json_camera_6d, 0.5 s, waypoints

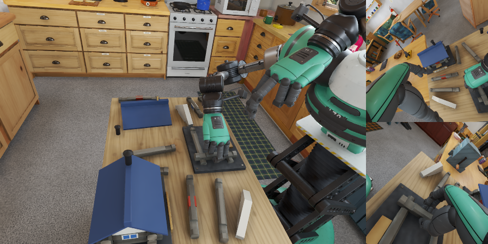R 106 104 710, -8 80 59, 20 60 -78, 14, tips 15 31 124, 23 60 125, 6 60 125, -11 43 56, -22 42 51. L 193 -34 486, -10 79 60, 90 -19 39, 96, tips 15 12 123, 24 -105 124, 6 -106 125, -10 -40 66, -21 -39 60. Base. Camera 1280, 10 -79 -60
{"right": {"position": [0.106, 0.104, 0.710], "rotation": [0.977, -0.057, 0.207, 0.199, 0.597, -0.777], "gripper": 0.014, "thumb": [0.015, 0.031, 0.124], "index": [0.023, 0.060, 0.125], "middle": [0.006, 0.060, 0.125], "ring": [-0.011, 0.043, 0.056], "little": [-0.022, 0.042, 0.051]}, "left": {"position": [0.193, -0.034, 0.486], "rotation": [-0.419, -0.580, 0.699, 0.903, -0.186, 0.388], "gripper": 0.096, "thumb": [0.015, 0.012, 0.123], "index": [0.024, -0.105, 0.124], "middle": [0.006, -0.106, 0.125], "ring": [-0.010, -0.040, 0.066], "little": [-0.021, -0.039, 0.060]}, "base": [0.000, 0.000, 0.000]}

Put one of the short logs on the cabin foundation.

{"right": {"position": [0.106, 0.102, 0.708], "rotation": [0.977, -0.063, 0.201, 0.199, 0.596, -0.778], "gripper": 0.021, "thumb": [0.015, 0.027, 0.124], "index": [0.023, 0.065, 0.125], "middle": [0.006, 0.064, 0.125], "ring": [-0.011, 0.044, 0.055], "little": [-0.021, 0.041, 0.052]}, "left": {"position": [0.193, -0.034, 0.486], "rotation": [-0.419, -0.580, 0.699, 0.903, -0.186, 0.388], "gripper": 0.096, "thumb": [0.015, 0.012, 0.123], "index": [0.024, -0.106, 0.124], "middle": [0.005, -0.106, 0.125], "ring": [-0.010, -0.040, 0.066], "little": [-0.021, -0.039, 0.059]}, "base": [0.000, 0.000, 0.000]}
